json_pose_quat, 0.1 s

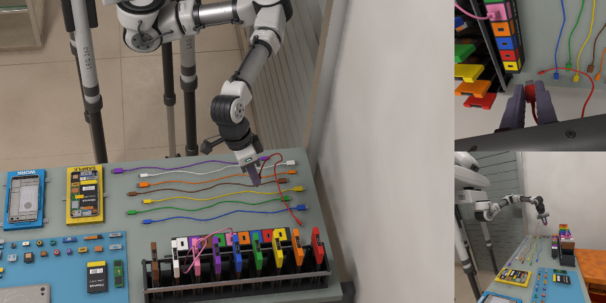R 717 159 210, 26 26 -93, -97 7 -25, 15. Base. Camera 1721 -283 1624, -60 22 -77, 31 95 3
{"arm": {"position": [0.717, 0.159, 0.210], "rotation": [0.189, -0.683, 0.705, 0.004], "gripper": 0.015}, "base": [0.000, 0.000, 0.000]}

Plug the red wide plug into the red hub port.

{"arm": {"position": [0.769, 0.164, 0.181], "rotation": [0.235, -0.650, 0.720, 0.068], "gripper": 0.008}}
